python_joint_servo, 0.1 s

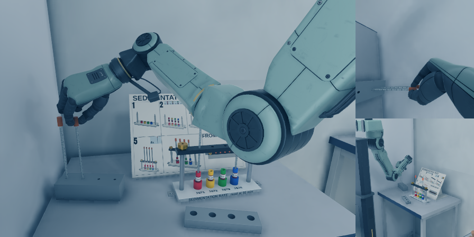R joints -13 27 87 49 -81 -105, 680 303 225, 56 33 -76, -38 92 11, 0, tips 20 40 148, 22 67 150, 8 52 86, -14 48 76. Torso joints 789. Base. Camera 57 292 394, 88 -39 -27, -40 -92 2
arm.servo_j([-0.221, 0.466, 1.511, 0.853, -1.421, -1.826])
arm.gripper.move(0.000)
arm.move_thumb(0.020, 0.040, 0.148)
arm.move_index(0.022, 0.067, 0.150)
arm.move_middle(0.008, 0.052, 0.086)
arm.move_ring(-0.014, 0.048, 0.076)
torso.move(0.789)
base.move(0.000, 0.000, 0.000)

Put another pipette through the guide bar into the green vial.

arm.servo_j([-0.221, 0.472, 1.525, 0.851, -1.434, -1.811])
arm.move_thumb(0.021, 0.051, 0.146)
arm.move_index(0.024, 0.058, 0.146)
arm.move_middle(0.008, 0.052, 0.082)
arm.move_ring(-0.014, 0.048, 0.073)
